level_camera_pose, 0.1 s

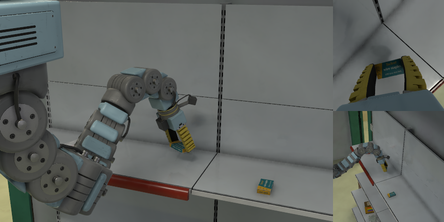R 50 503 1246, 32 92 24, 59 0 -81, 64. Base. Camera 564, 0 30 95, 100 0 0
R513626561532592524559500419064 B500500500

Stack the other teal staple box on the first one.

R523626557535592519547500412060
